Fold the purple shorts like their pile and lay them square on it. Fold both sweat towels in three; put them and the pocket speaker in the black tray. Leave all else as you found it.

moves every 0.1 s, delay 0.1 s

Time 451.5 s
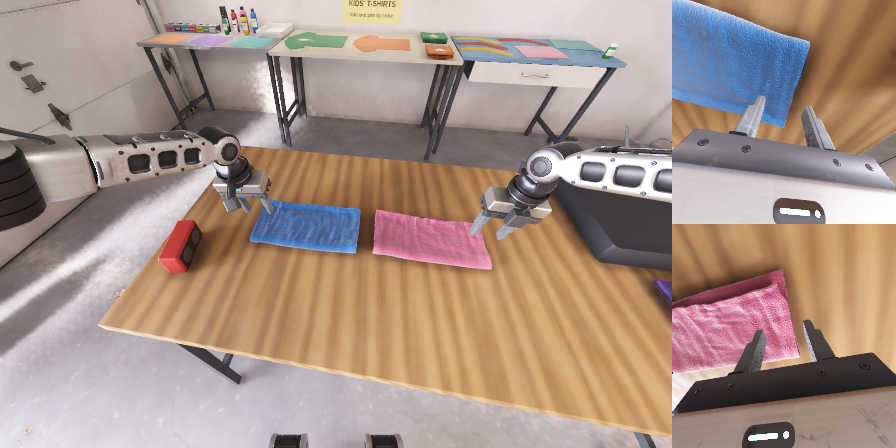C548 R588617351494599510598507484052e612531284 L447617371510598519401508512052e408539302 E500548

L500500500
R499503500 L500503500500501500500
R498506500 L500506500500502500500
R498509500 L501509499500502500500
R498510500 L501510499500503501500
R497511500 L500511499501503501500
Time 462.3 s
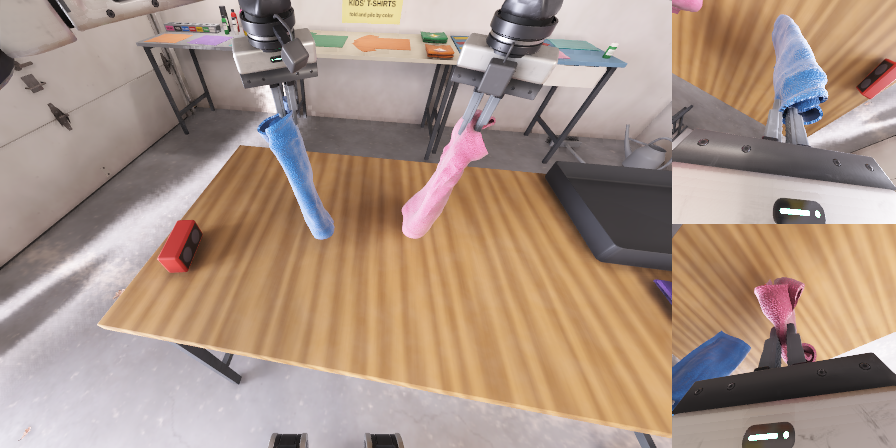C548 R554553355500599512586506449009e598503291 L476553364502598518405507471006e423508305 E500548

R494488499502514503500 L501488496500482497500
R494489499501514503500 L501488496500482497500
R494489499501515502500e496491498 L500489496500483497500
R494489499501515502500 L500490496500483497500
R495490499501514502500 L499490496500483496500
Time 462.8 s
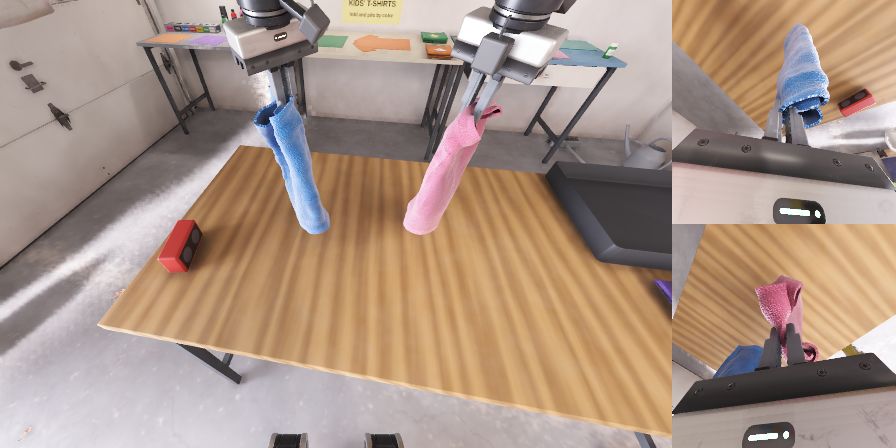C548 R551547354499599515569511428008e596499290 L477547363502598519419512442006e423504304 E500548

R496491499501514503500 L499490495500483496500
R495491499501514503500 L499491495500483497500
R495492499501513502500 L499492495500484498500
R496493499501512502500 L498493495500484498500
R496494498501512502500 L498494495500485497500
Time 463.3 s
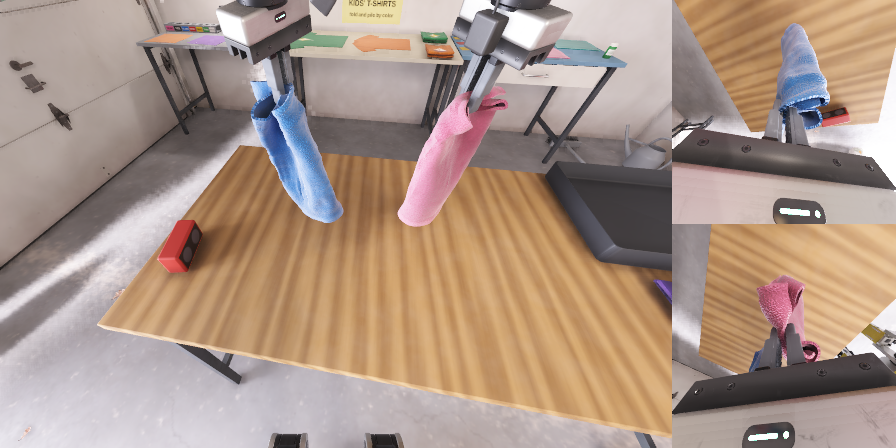C548 R548542354499599517549515414008e595496290 L477542360502598519441517421006e422501303 E500548

R497494498501512502500 L498495495500485497500e496493496
R497495498501512502500 L498495495500486497500
R497496498501512502500 L498495495500486498500
R497497499501511502500e497494497 L498496494500487498500
R498496499501510502500 L498497495500487498500
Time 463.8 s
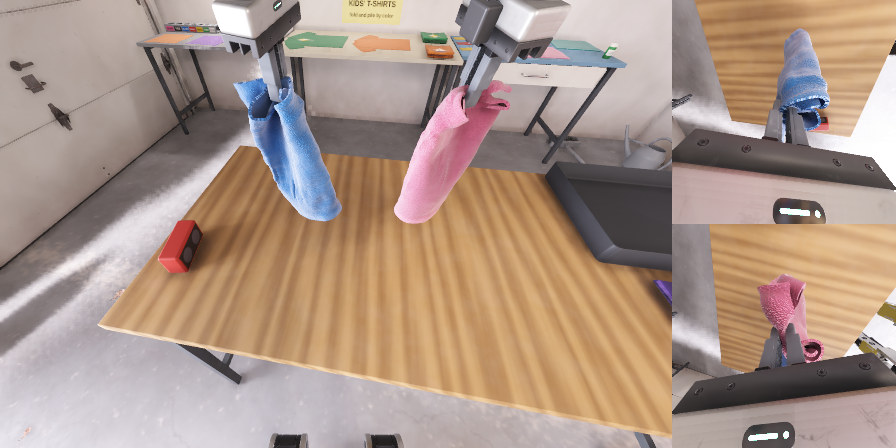C548 R547540353499598519529518406008e595495289 L475539357501598520465519408006e420499301 E500548

R498496498501510502500 L497497495500488497500
R498498498501510501500 L498498495500489498500
R499499499501509501500 L498498495500489498500
R499499499501508501500 L498499496500490498500
R499499499500508502500 L498499496500491498500
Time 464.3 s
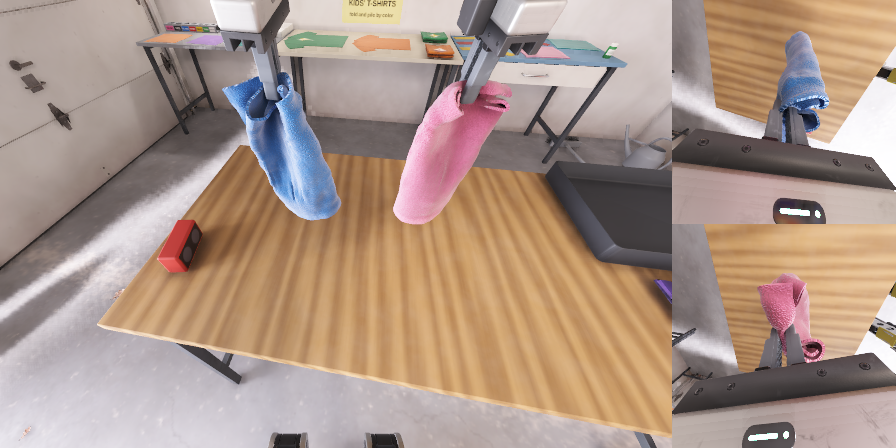C548 R546538352500598520512520403008e594492288 L474538355500598520486520403006e418498300 E500548

R499499498500507501500 L498499496500491499500
R499499498500506501500 L498499496500492499500e497495497
R499500499501504501500
R500500500 L499500499
R501500500500501500500
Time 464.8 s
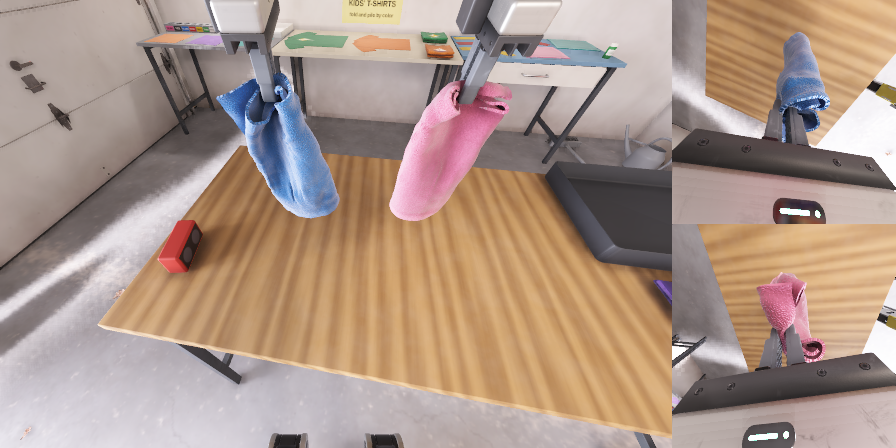C548 R545538351500598521501521402008e594492287 L473538353500598521500521402006e417497299 E500548

hold
hold
hold
B499500500
B490500500
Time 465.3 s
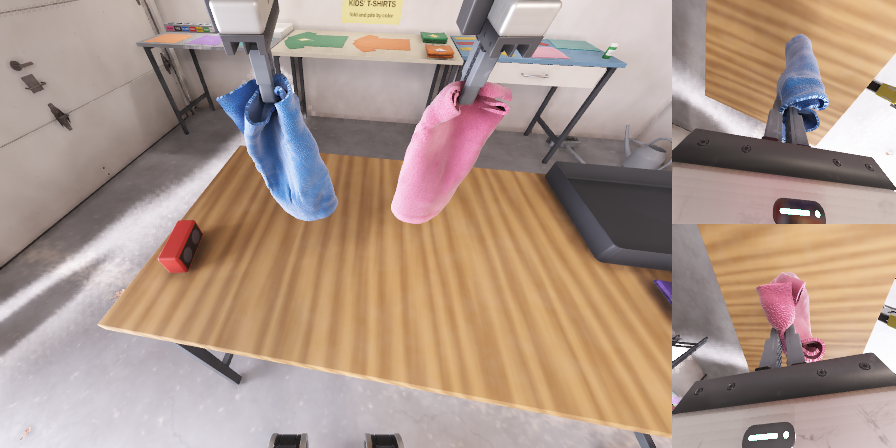C548 R545538351500598521500521402008e594492287 L473538353500598520500520402006e417497299 E500548

B476500500
B461500500
B450500501
B443500501
B443500500
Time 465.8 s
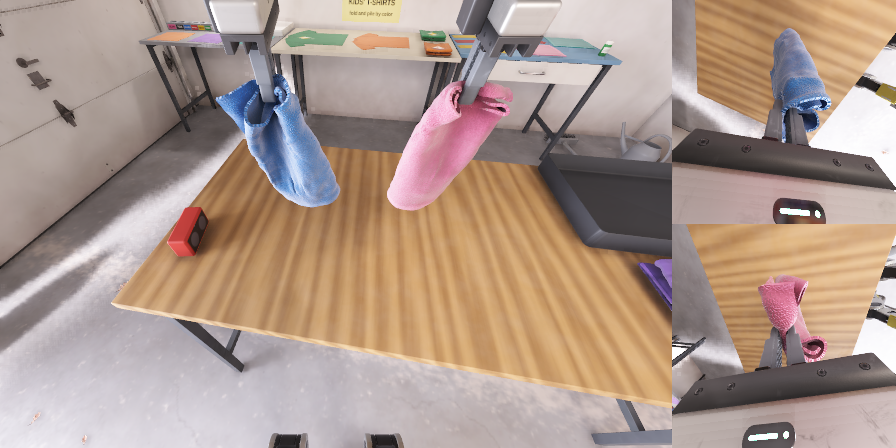C548 R545538351500598521500521402008e594492287 L473538353500598520500520402006e417497298 E500548

B449500500
B459500500
L500501502 B473500501
B489500500
B500500497
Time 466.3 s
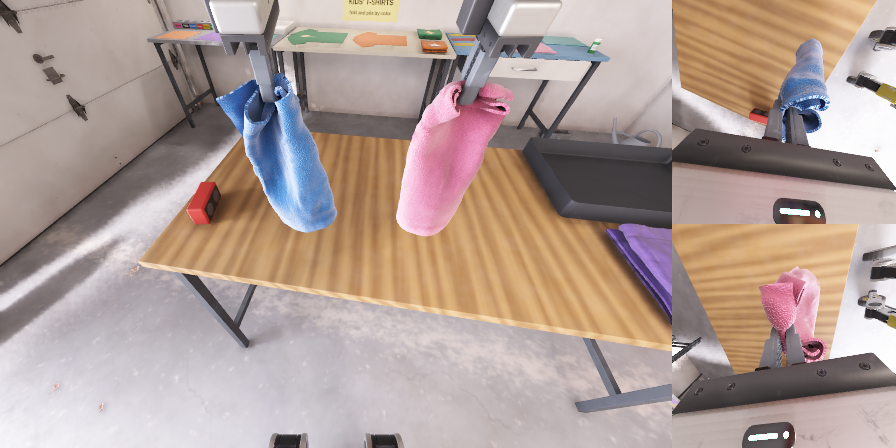C548 R545538351500598521500521402008e594492288 L473538353500598521500521402006e417497299 E500548

B503500491
B503500485
B502500478
B502500471
L501500501 B503500465
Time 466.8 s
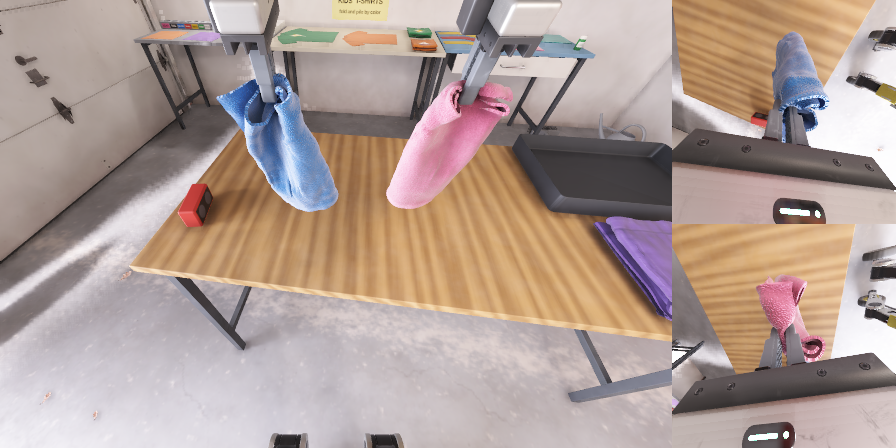C548 R545538351500598521500521402008e594492287 L473538353500598520500520402006e417497299 E500548

R501500500 B504500460
L501500500 B504500454
R501500500 B505499448
R501500500500501500500 B506499443
R501500500 L501500500 B506500439
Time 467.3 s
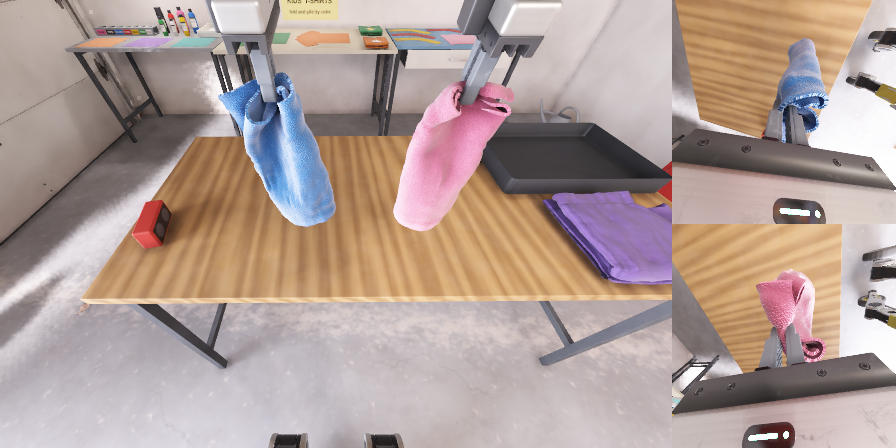C548 R545538351500598521500521402008e594492287 L473538353500598520500520402006e417497299 E500548

B506500434
B507500430
B508499426
R501500500 L501500500 B508499423
B508499420
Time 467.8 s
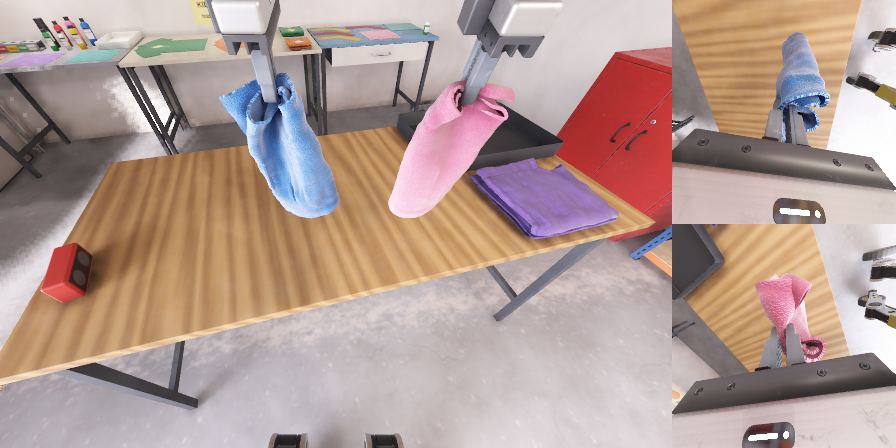C548 R546538351500598521500521402007e594492287 L474538353500598520500520402006e417497299 E500548

B508500418
B509500416
B509499415
L501500500500501500500 B509499414
R501500500 B508499413
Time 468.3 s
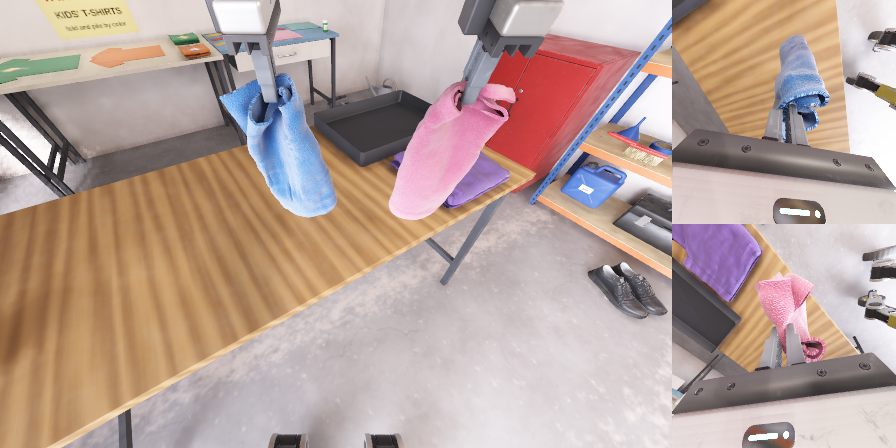C548 R546538351500598521500521402007e595492287 L474538353500598520500520402006e417497299 E500548

B509499413
B509499414
B509500415
B508500416
B508499418
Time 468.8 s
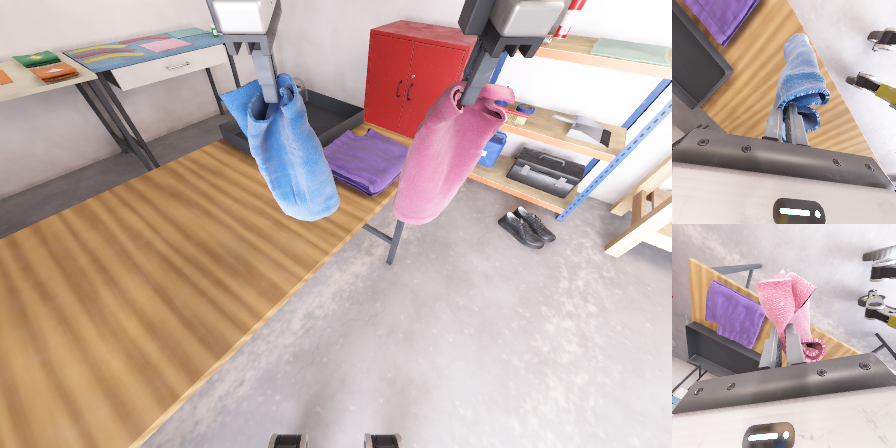C548 R546538351500598521500521402007e594492287 L474538353500598520500520402006e417497299 E500548

B508499421
B508499424
L499499500 B507500427
B507500431
B507500435
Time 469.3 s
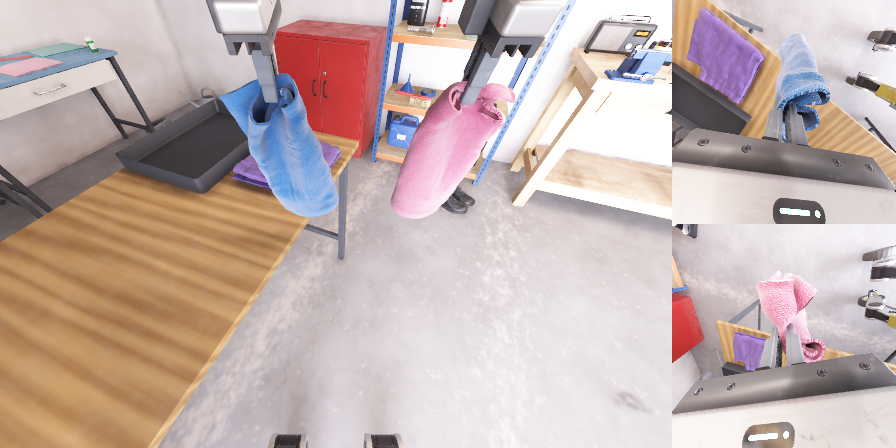C548 R546538351500598521500521402007e594492287 L474538353500598520500520402006e417497299 E500548

B506499440
B505499444
B505500450
R499499500 B505500455
B504500461
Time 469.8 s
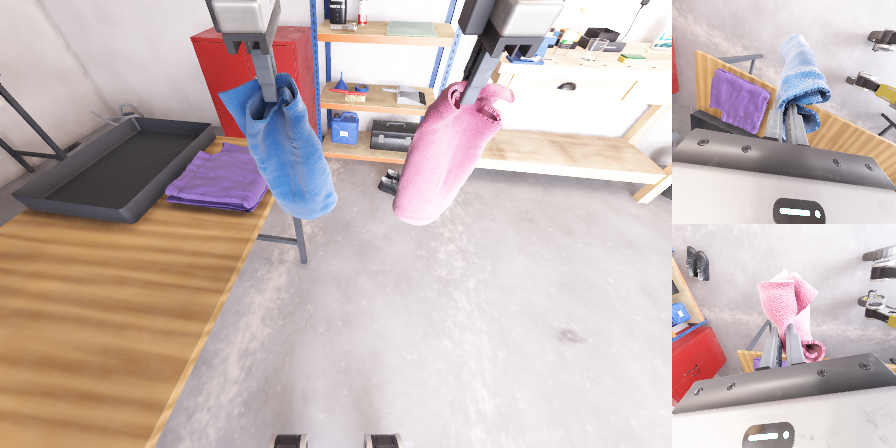C548 R546538351500598521500521402007e594492287 L474538353500598520500520402006e417497299 E500548

R499500500 L499500500 B503500467
B503500474
B502500480
B501500486
R499500500 L499500500 B501500492
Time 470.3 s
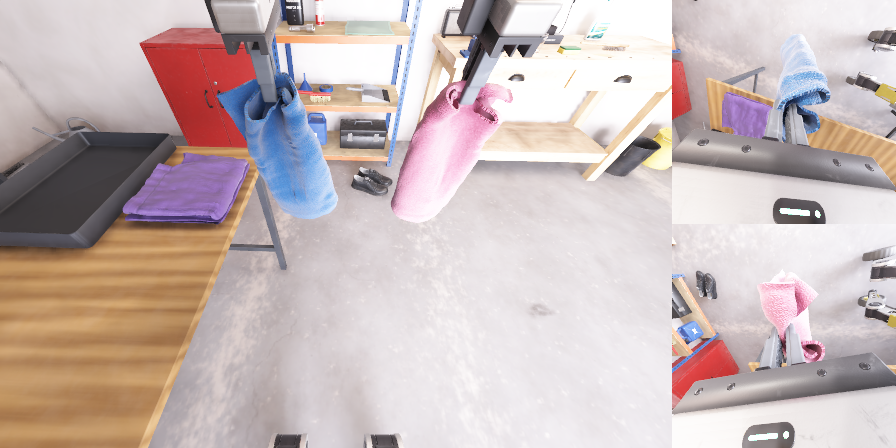C548 R545538351500598521500521402007e594492287 L473538353500598520500520402006e417497299 E500548

B502500498
B507500500
B515500501
L500501501500500500500 B524500500
B532500500
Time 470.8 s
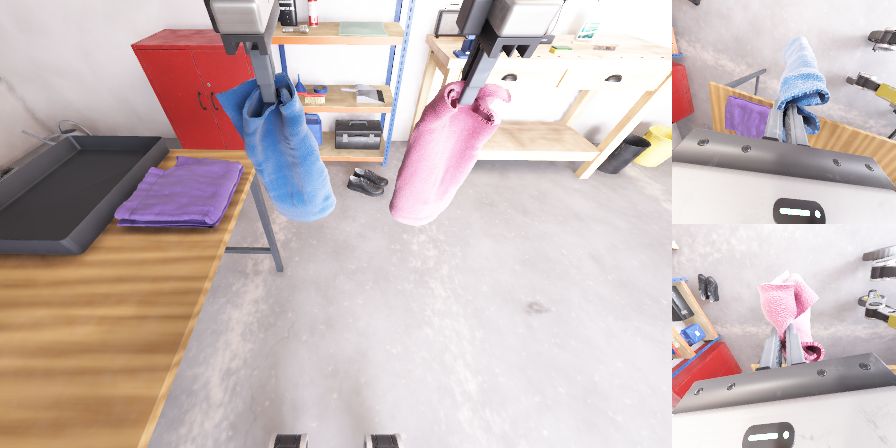C548 R545538351500598521500521402007e594492288 L473538353500598520500520402006e417497299 E500548

B539500500
R500500501 B546500500
B552500500
L500500501 B557500501
B561500501
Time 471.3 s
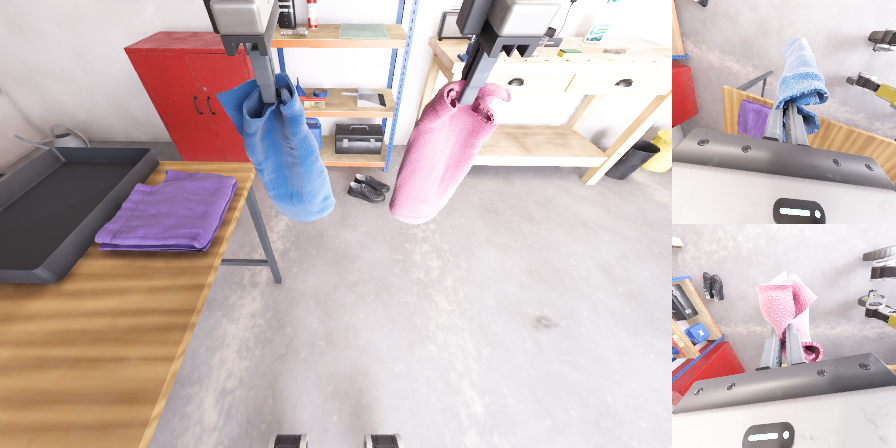C548 R545538351500598521500521402007e594492288 L473538353500598520500520402006e417497299 E500548

B566500500
B569500500
B571500501
B572500501
B573500500
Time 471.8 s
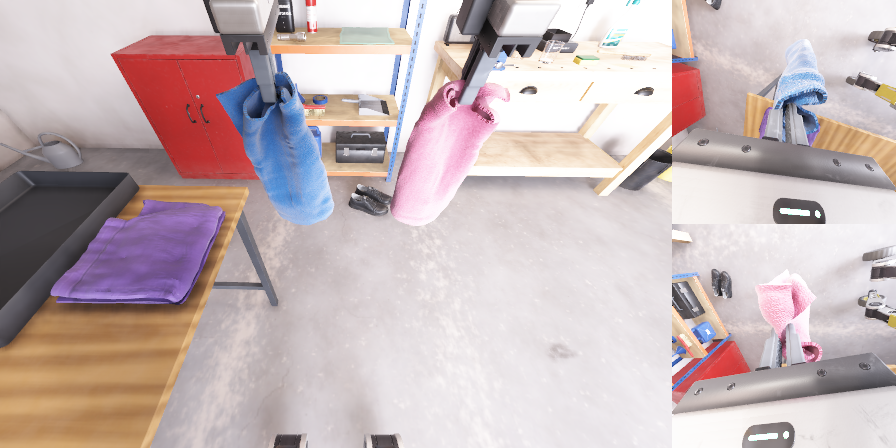C548 R545538351500598521500521402007e594492287 L473538353500598520500520402006e417497299 E500548

B572500500
B570500501
B568500501
B565500500
B561500500
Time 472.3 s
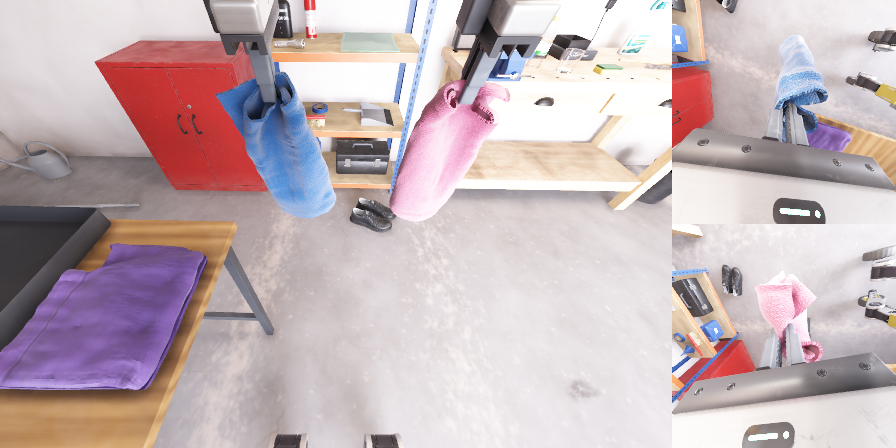C548 R545538351500598521500521402007e594492287 L473538353500598520500520402006e417497299 E500548

B555500500
B549500501
B543500501
B537500500
B530500500
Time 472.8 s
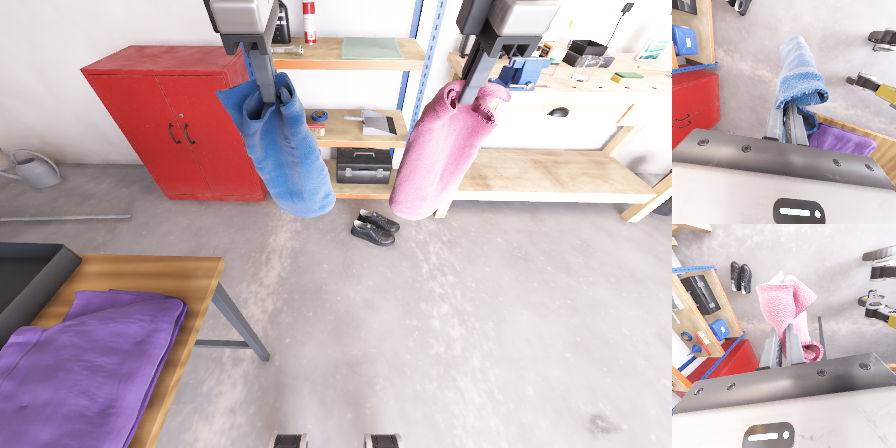C548 R545538351500598521500521402007e594492287 L473538353500598520500520402006e417497298 E500548

B521500500
B513500500
hold
hold
hold
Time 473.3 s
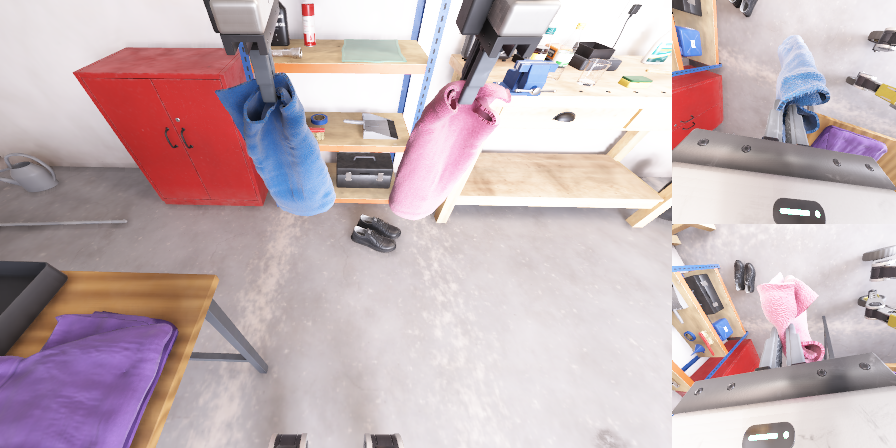C548 R545538351500598521500521402007e594492287 L473538353500598520500520402006e417497298 E500548

B501500500
hold
hold
hold
hold
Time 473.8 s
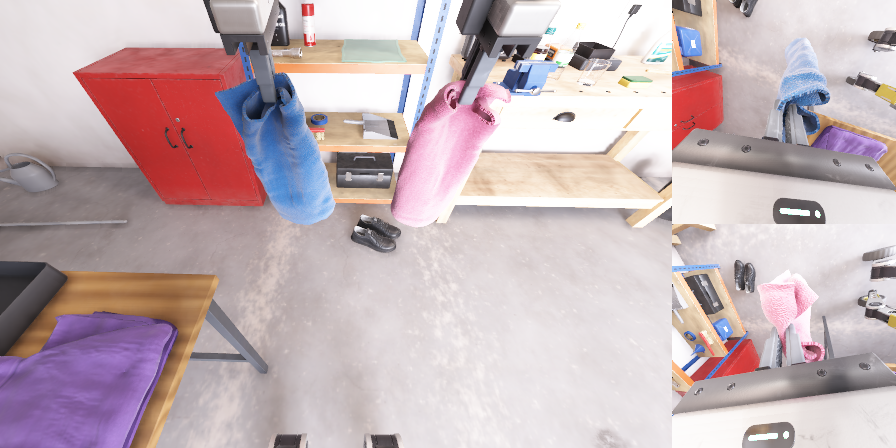C548 R545538351500598521500521402007e594492287 L473538353500598520500520402006e417497298 E500548

hold
hold
hold
hold
hold
